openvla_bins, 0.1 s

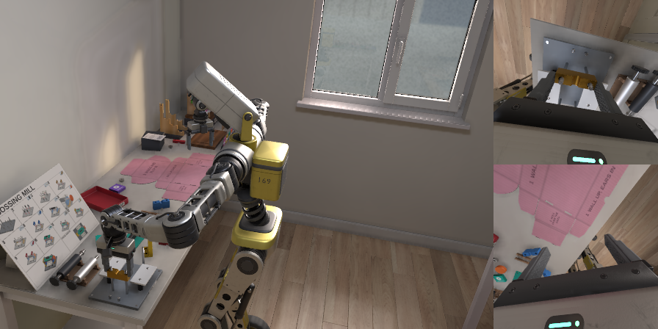R -221 -92 2065, -5 90 44, 86 -19 48, 104. L -422 347 1428, -5 90 44, -97 -15 19, 74. Base. Camera 1072, 6 -90 -44

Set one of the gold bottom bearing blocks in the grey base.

128 128 128 128 128 128 240 128 134 131 128 127 128 144 128 128 128
